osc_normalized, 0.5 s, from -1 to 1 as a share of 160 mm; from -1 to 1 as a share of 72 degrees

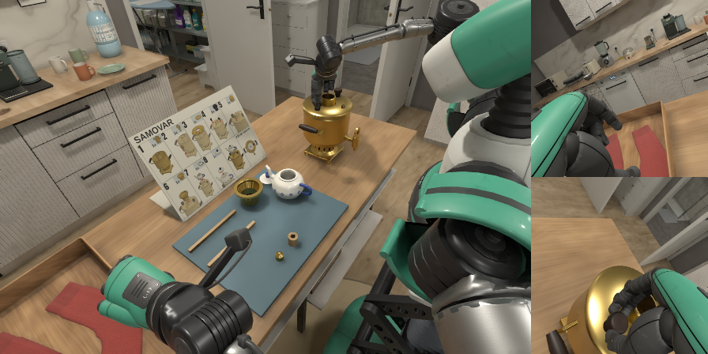R 512 -284 244, 1 1 -100, 52 -85 0, 19, tips 14 31 123, 24 63 125, 6 67 124, -10 41 57, -22 42 51. L 413 455 280, 49 -10 -86, -85 -25 -46, 32, tips 16 -14 124, 15 -79 126, 6 -44 74, -10 -40 66, -21 -39 60. Base. Camera 94 520 699, 48 -59 -65, -80 -59 -6

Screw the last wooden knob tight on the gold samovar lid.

[0.010, -0.023, -0.005, -0.001, -0.002, -0.804, 0.91, 0.007, -0.001, 0.000, 0.000, 0.000, 0.000, 0.000, 0.000, 0.000, 0.000, 0.000, 0.000, 0.000, 0.000, 0.000, 0.000, 0.000, 0.000, 0.000, 0.000, 0.000, 0.33, 0.000, 0.000, 0.000, 0.000, 0.000, 0.000, 0.000, 0.000, 0.000, 0.000, 0.000, 0.000, 0.000, 0.000, 0.000, 0.000, 0.000, 0.000]
